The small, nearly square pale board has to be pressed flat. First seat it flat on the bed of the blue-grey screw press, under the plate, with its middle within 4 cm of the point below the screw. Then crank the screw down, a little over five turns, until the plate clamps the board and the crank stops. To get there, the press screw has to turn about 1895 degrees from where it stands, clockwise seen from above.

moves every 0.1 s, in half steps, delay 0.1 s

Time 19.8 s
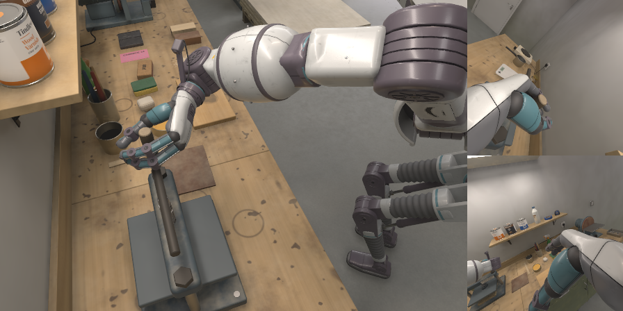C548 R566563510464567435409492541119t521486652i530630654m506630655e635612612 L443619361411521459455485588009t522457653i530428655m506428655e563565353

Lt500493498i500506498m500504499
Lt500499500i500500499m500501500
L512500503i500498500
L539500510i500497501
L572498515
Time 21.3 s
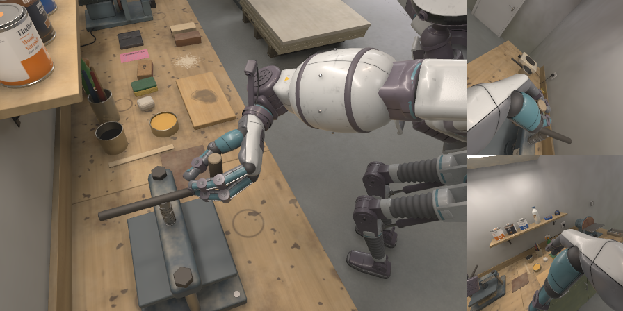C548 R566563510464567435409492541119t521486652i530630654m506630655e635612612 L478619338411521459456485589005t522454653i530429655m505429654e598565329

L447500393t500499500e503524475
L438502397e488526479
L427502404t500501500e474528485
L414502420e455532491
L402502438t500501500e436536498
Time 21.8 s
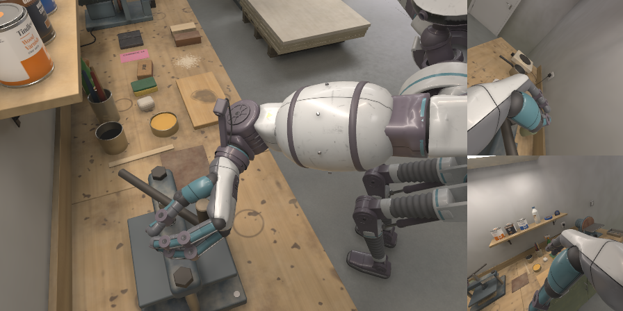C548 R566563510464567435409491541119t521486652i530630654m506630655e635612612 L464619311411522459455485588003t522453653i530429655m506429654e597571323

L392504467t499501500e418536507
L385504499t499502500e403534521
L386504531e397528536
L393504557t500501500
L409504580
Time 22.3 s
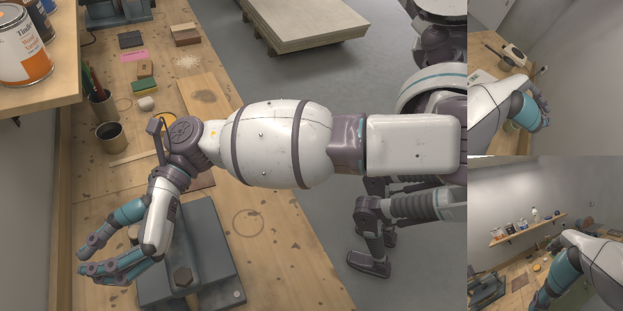C548 R566563510464567435409491541119t521486652i530630654m506630655e635612612 L437620304411522459455485588006t521455653i530429655m506429654e576580326

L426502597
L451500607
L479500616
L506500618
L530500615
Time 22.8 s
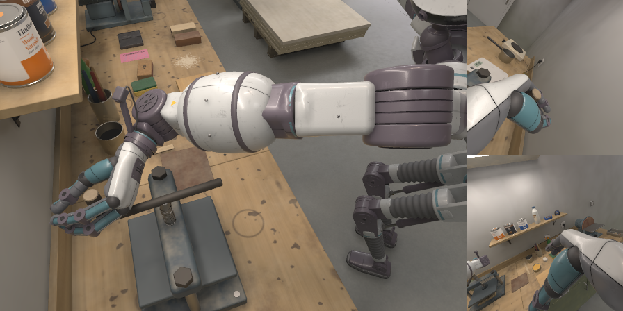C548 R566563510464567435409492541119t521486652i530630654m506630655e635612612 L421620328411521459455485588006t521455653i530429655m506429654e558578343

L551500605e504474527
L568502595e514474515
L582502585i500501499e524472507
L592498575i500502499
L601498562
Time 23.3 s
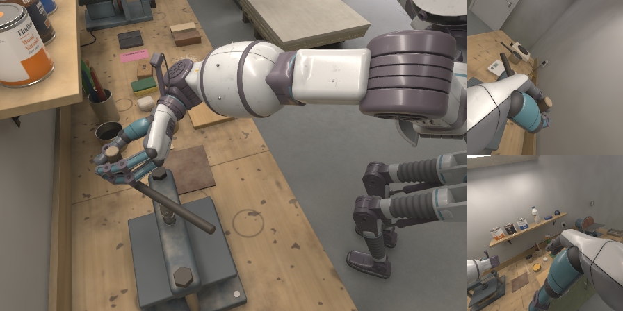C548 R566563510464567435409492541119t521486652i530630654m506630655e635612612 L437621356411521459456485589006t521455653i530429655m506429654e561570350

L610498544
L615500520
L617500495m499502499
L612500468t501498499
L603500442t501493498i500502499m500502499
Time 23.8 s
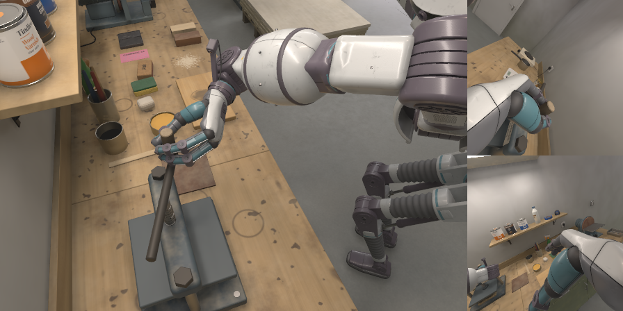C548 R566563510464567435409492541119t521486652i530630654m506630655e635612612 L465621363411521460456485589007t521457653i530430654m506428655e577565341

L578500418t501489497i500504499m501503499e590514426
L547502396t501488497i500505498
L511502384t501490497i500504498m500502499
L487502382t500506502i500496502m500498501
L469500386t500508503i500496502
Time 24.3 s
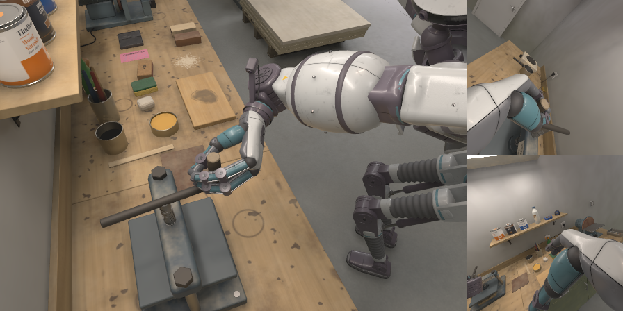C548 R566563510464567435409492541119t521486652i530630654m506630655e635612612 L479621343411521460456485589000t521448651i530433653m506432653e594568327

L455500392t500509503m500498501e519520476
L444500394e502524479
L436504395e488526482
L425502405e473526486
L413502421e454532493
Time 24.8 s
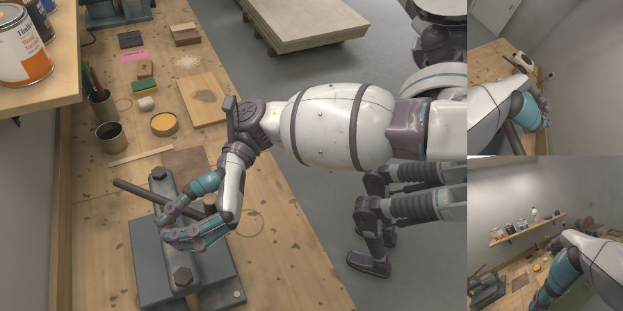C548 R566563510464567435409491541119t521486652i530630654m506630655e635612612 L465621312411522459455485588008t521458654i530429655m506430654e596575321

L399504445t500499499e432536500
L388504472t501498499e416540510
L386504504e405536522
L390506534t500498500e401532534
L402502559e404530538
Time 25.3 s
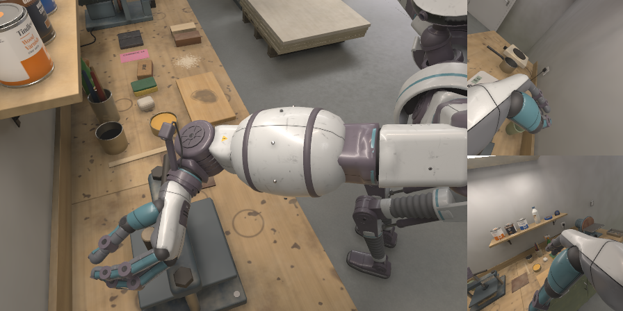C548 R566563510464567435409491541119t521486652i530630654m506630655e635612612 L442622303411522459455485588007t522456653i530429655m506430654e580582322

L412500578e409518552
L430502595
L451504610
L479502619
L508500619
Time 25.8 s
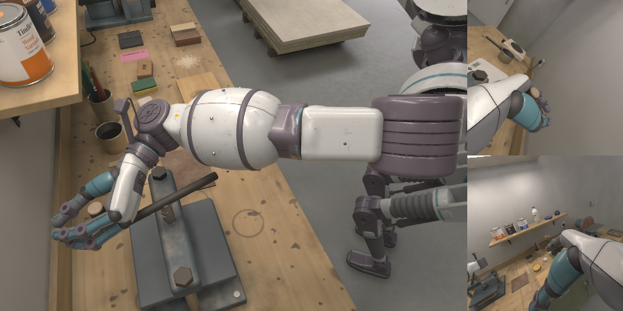C548 R566563510464567435409492541119t521486652i530630654m506630655e635612612 L421622326411522459455485588005t522455654i530429655m506430654e557583339

L533500615
L553500607e501476523
L569500594
L582500583i499502499
L591500572
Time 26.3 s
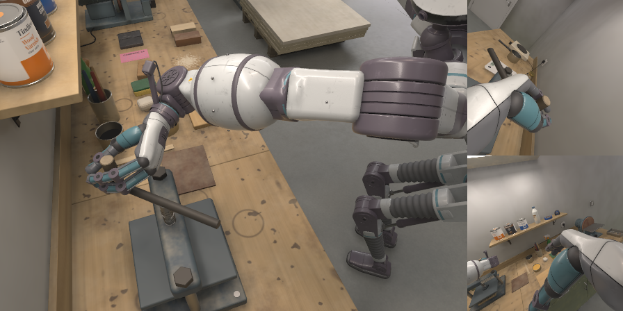C548 R566563510464567435409492541119t521486652i530630654m506630655e635612612 L433623353411521459456485589006t522455654i530428655m506430654e558576345

L602500560
L609500543i500501500
L616500519e557472476
L617500493i501500500e571472467
L614498469e589460473
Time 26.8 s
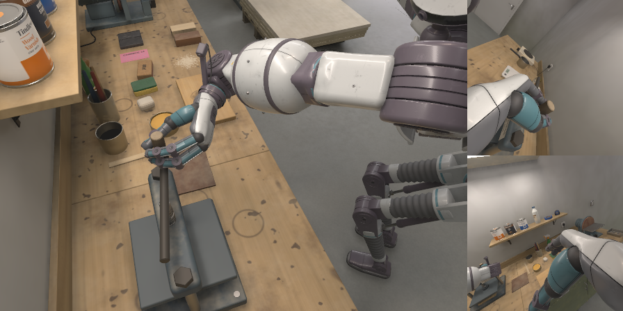C548 R566563510464567435409492541119t521486652i530630654m506630655e635612612 L460623364411521460456485589007t521457654i529430654m506428655e571569340

L598500441t501497499i500499500e597468465
L576498414t501496498e597488450
L545502402
L518504410t501496499
L502504436
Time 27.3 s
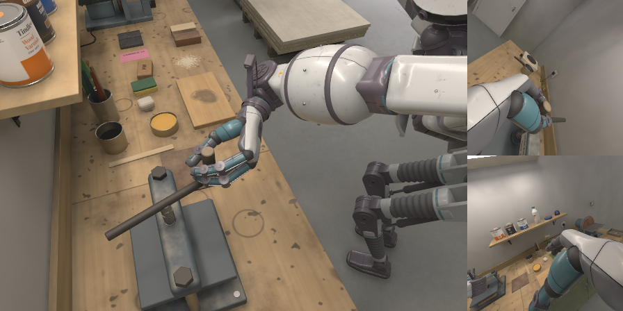C548 R566563510464566435409492541119t521486652i530630654m506630655e635612612 L479623346411521460456485589006t521455653i530429654m506429654e593567329

L498500472
L499498494
Lt500499500
hold
L497500486
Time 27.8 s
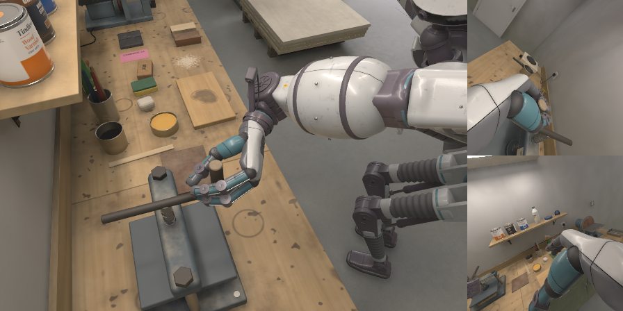C548 R566563510464567435409492541119t521486652i530630654m506630655e635612612 L479623341411521459456485588004t522453653i530429654m506429654e595567328

L492500463t500500501
L479500435
L466502409t500500501e519518476
L453502395t500499500e513522475
L444502391t500500499e501524477
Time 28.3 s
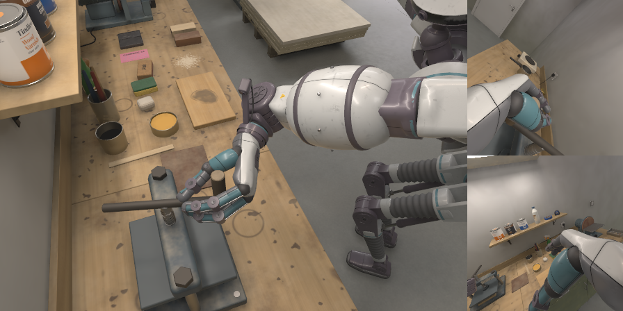C548 R566563511464567435409492541119t521486652i530630654m506630655e635612612 L475623329411521459455485588005t521454654i530429654m506429654e597569325

L434502399e485526483
L422502412e467530487
L409504428e448536494
L395504452e428540502
L387506481e412540512
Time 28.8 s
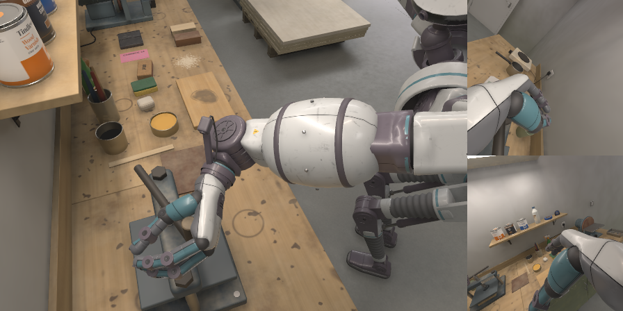C548 R566563510464567435409491541119t521486652i530630654m506630655e635612612 L457623306411522459456485588005t521454653i530429654m506429654e592576321

L386506514t500501500e403534525
L394504541e401526541
L404502565e404514555
L420502586e412504565
L437502602
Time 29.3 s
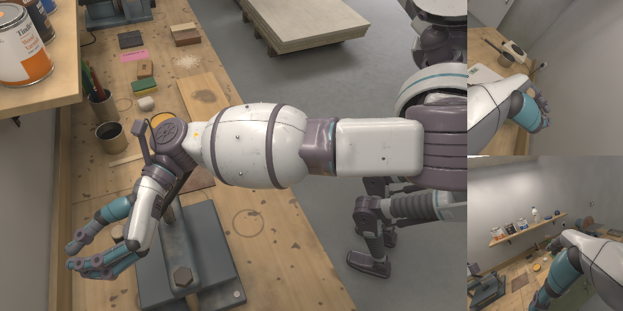C548 R566563510464567435409491541119t521486652i530630654m506630655e635612612 L428624312411522459455485588006t521455653i530429654m506429654e564583333

L462506612
L489500619
L516500618i500501500
L541500610
L559500601
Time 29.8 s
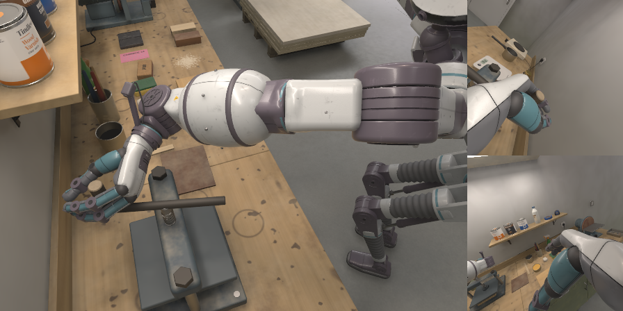C548 R566563510464567435409492541119t521486652i530630654m506630655e635612612 L424624340411521459456485588006t521455653i530429655m506429654e555577347

L574500590e518472510
L587500579i500502500e526474498
L596500568e532474493
L604498554
L613500534
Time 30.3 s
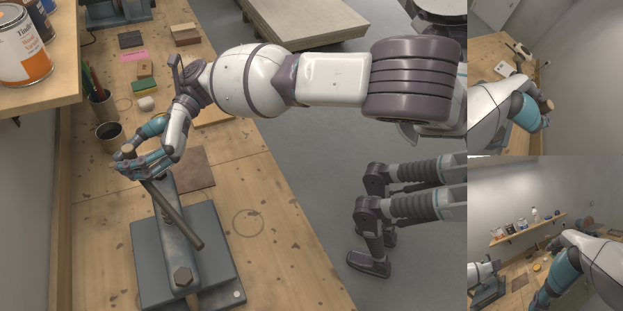C548 R566563510464567435409492541119t521486652i530630654m506630655e635612612 L445625361411521459456485589006t521455653i530429655m506429655e562570347

L617500510
L616500483
L607500457t500498500
L592500430i500499500
L566500407
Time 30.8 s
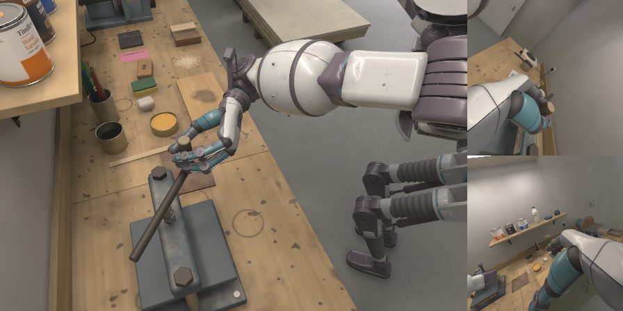C548 R566563510464567435409492541119t521486652i530630654m506630655e635612612 L473625359411521460457485589008t521458654i530430655m506429654e581568334

L532502389t501496500
L501502382t501496500e567520451
L478502383e548520465
L461502386e530516474
L451500391e515516481
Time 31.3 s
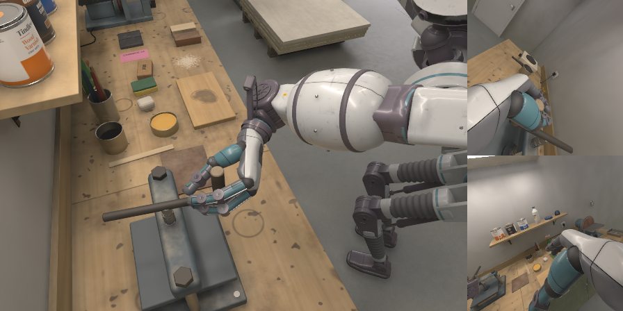C548 R566563510464567435409492541119t521486652i530630654m506630655e635612612 L477625334411521459456485589004t521454654i530429655m506429654e596572323

L442500397e499520484
L431504402t500500499e485524487
L420502411t500501499e466528489
L406504428e447534495
L394504454t500501500e428540502
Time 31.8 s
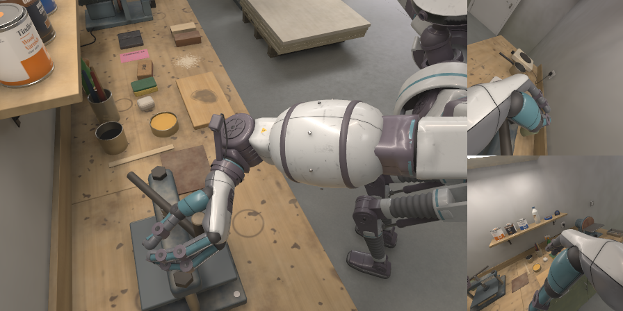C548 R566563510464567435409491541119t521486652i530630654m506630655e635612612 L461625309411522459455485588003t522453653i530429655m506429654e594577319

L386506485t500501501e411542514
L387504517t500501501e404536527
L397504544e406542528
L410502560e412532537
L424502576
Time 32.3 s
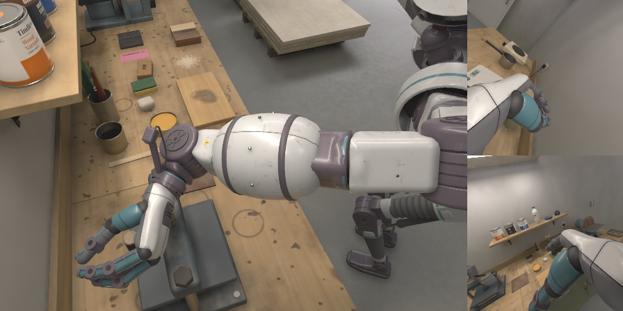C548 R566563510464567435409492541119t521486652i530630654m506630655e635612612 L434626306411522459456485588005t521454653i530429655m506429654e573587323

L436502594
L460502611
L485502621
L515500619
L537500613i500501500e488476535
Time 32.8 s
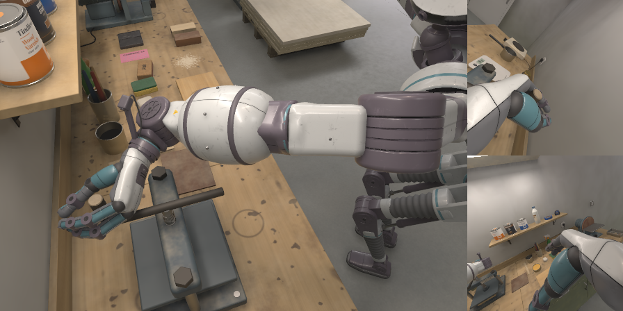C548 R566563510464567435409492541119t521486652i530630654m506630655e635612612 L421627333411521459456485588006t521455653i530428655m506429654e555584341

L558500603i500502499e504476519
L572502593e512476511
L586500580
L595498570
L602498556e537466496
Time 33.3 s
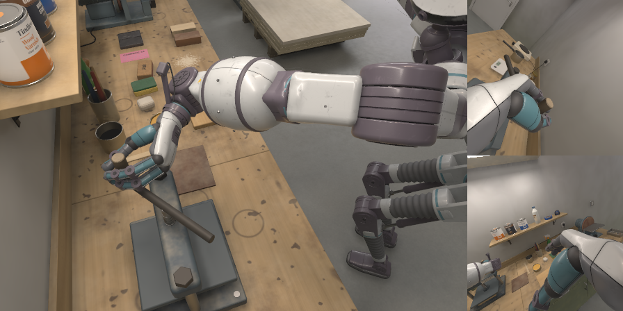C548 R566563510464567435409492541119t521486652i530630654m506630655e635612612 L439627357411521459456485589005t521455653i530429654m506429655e558577344

L609500539e544466489
L615500513i500499500e561458486
L617500488e576454482
L610498459t500498499i500499501e586470462
L597500436m500502499
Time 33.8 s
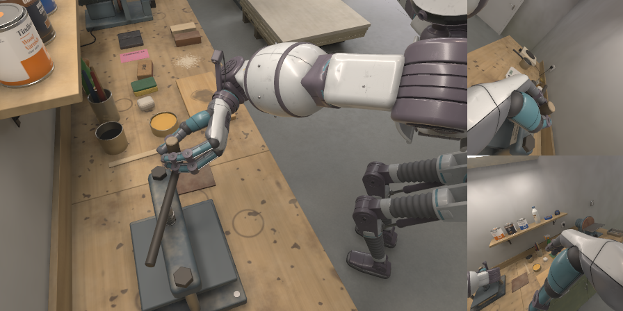C548 R566563510464567435409492541119t521486652i530630654m506630655e635612612 L464627363411520460457485589008t521457654i530429654m506428655e570569341

L568502408t501496498
L534502390t501496499m499500500
L501502382m500499500
L481502383
L463500387t501498500
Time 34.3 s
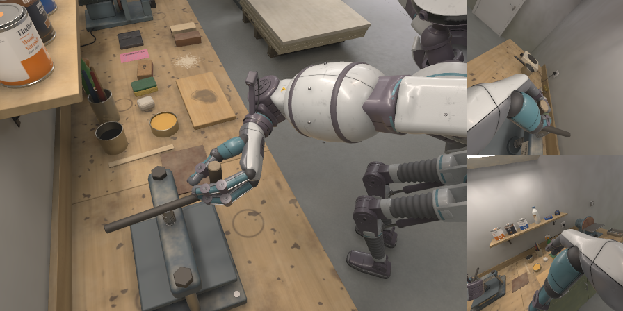C548 R566563510464567435409492541119t521486652i530630654m506630655e635612612 L478627338411521460456485589005t521454653i530429655m506429654e595570325

L454500391e515518479
L441500394e502524479
L434504399e487526484
L420502411e469530489
L412502427t500501500e454534493
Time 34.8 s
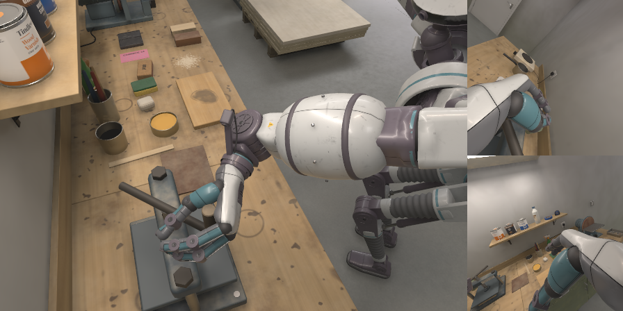C548 R566563510464567435409492541119t521486652i530630654m506630655e635612612 L464628311411522459455485588004t522453653i530429655m506429654e594576321

L415502451e448534498
L429502473
L459502489t500501500
L485500497
Lt499501501
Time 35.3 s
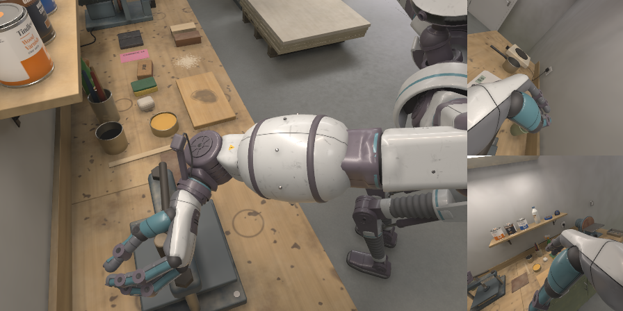C548 R566563510464567435409492541119t521486652i530630654m506630655e635612612 L448628302412522459455485588005t522454653i530429655m506429654e584581321

L500500500
L494502501
L472502502
L446502509
L419504527
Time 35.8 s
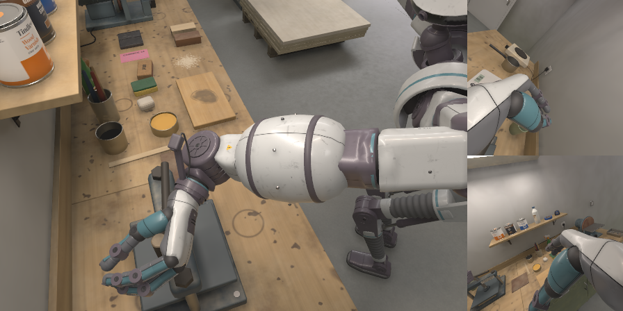C548 R566563510464567435409492541119t521486652i530630654m506630655e635612612 L446628302411521459456485588006t521455654i530429655m506429654e583582321

L407506548t500499499e415536529
L409504569e411532538
L422504582e416512556
L444500600e429490568
L470500615e445482566
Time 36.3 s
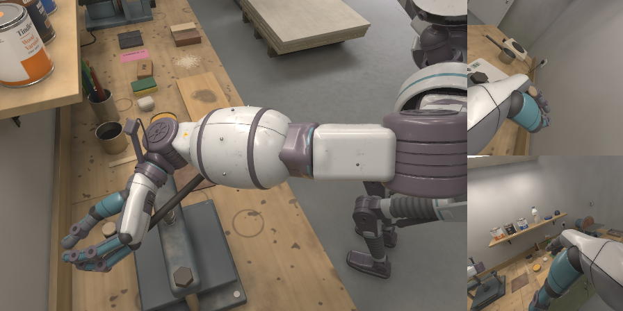C548 R566563510464567435409492541119t521486652i530630654m506630655e635612612 L425628315411522459455485588005t521454653i530429655m506429654e562588331

L498498620i500501499
L520500616
L543500607
L560500600i500501500
L575500588
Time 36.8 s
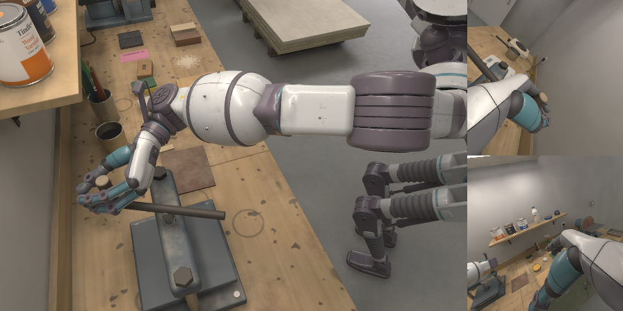C548 R566563510464567435409492541119t521486652i530630654m506630655e635612612 L427629346411521459456485589005t521454653i530429654m506429654e555580345

L587500579e523476499
L598500565e530480489
L606500551i500502499e536478486
L611500530i500501500m500501500e549468485
L615500509e560468476
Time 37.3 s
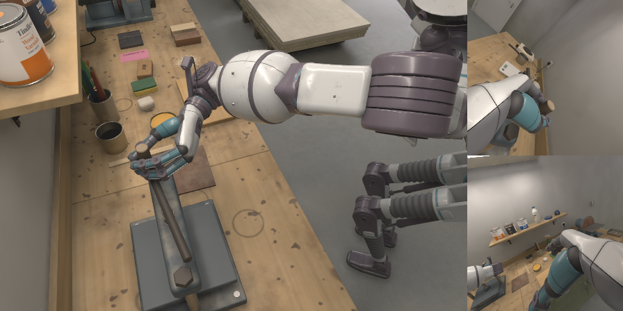C548 R566563510464567435409492541119t521486652i530630654m506630655e635612612 L451629364411521460456485589006t521455653i530430654m506428655e563574343

L613498483i500499500m500502500e577454480
L607498457t501498500e588460471
L587498429
L562502406
L530504399t501496500m500499500
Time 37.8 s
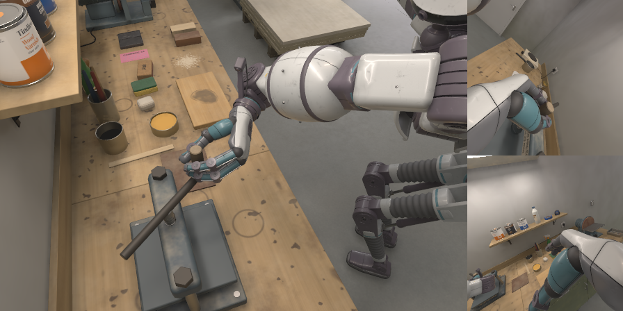C548 R566563511464566434409492541119t521486652i530630654m506630655e635612612 L475629357411520460456485589007t521457654i530429654m506430655e580567336

L504502409
L491500428
L488500443t501498499
L489500456
L489500463
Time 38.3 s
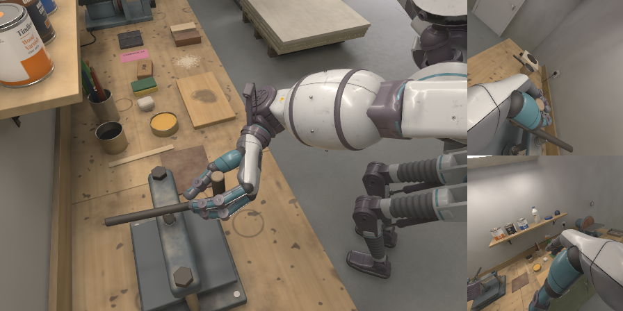C548 R566563510464567435409492541119t521486652i530630654m506630655e635612612 L477629335411521459456485588005t522454653i530429654m506429655e594569327

L490500472
L490500479
L493500485
hold
hold
